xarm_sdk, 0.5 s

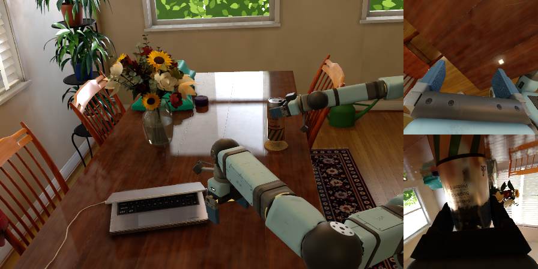R 775 0 927, 86 40 -33, -42 91 -1, 69. L 397 586 920, 0 0 -100, 0 -100 0, 94. Camera -342 1194 1606, 73 -53 -43, -61 -79 -6
right.set_servo_cartesian([775.2, -0.2, 926.7, -178.3, 70.7, -153.4])
right.set_gripper_position(625)
left.set_servo_cartesian([397.3, 585.6, 919.6, 180.0, 0.0, 0.0])
left.set_gripper_position(850)

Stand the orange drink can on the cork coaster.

right.set_servo_cartesian([773.5, -1.3, 926.3, -178.3, 70.8, -153.3])
right.set_gripper_position(564)
left.set_servo_cartesian([397.1, 585.7, 919.7, 180.0, 0.0, -0.1])
